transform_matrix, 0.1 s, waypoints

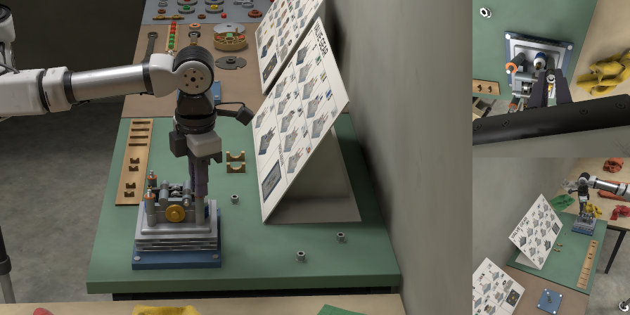R 695 -376 142, 0 0 -100, 39 -92 0, 13. Base. Camera 749 -1532 890, 1 86 -51, 100 -2 -1
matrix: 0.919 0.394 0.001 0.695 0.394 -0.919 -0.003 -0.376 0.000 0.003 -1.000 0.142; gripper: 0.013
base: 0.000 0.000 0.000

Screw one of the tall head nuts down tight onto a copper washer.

matrix: 0.994 0.108 0.000 0.695 0.108 -0.994 -0.003 -0.376 0.000 0.003 -1.000 0.141; gripper: 0.000
